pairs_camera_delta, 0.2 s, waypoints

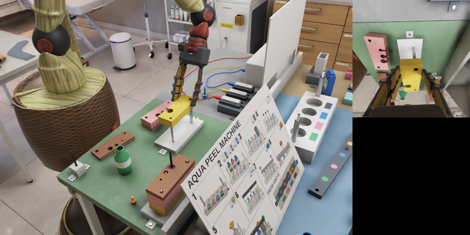R 31 -67 1020, -20 96 18, 83 27 -48, 55. Base. Camera 1569, -7 -80 -60

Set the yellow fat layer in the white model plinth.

position x=+0 y=+4 z=+2 rotation rx=-0.1 ry=-0.1 rz=+0.0 grip=-10 | base forward=+0 left=+0 turn_left=+0.0
